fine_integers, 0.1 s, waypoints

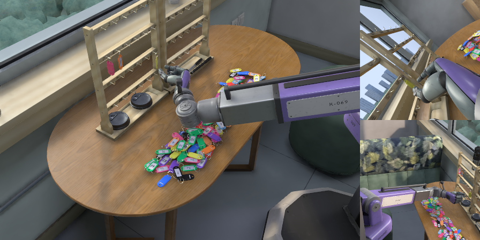R 656 -390 146, 65 -76 0, -76 -65 0, 1, tips 15 33 122, 16 62 122, 6 36 87, -9 31 79, -18 32 70. Camera 766 621 837, -12 -73 -67, -99 16 0
65613,-38955,14634,17056,-7883,17051,134,1531,3274,12189,1631,6194,12187,624,3622,8660,-862,3120,7854,-1809,3237,7031

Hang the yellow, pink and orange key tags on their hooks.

66672,-40064,14527,17141,-7758,17141,101,1532,3283,12190,1604,6255,12208,600,3604,8615,-861,3102,7792,-1782,3204,7034
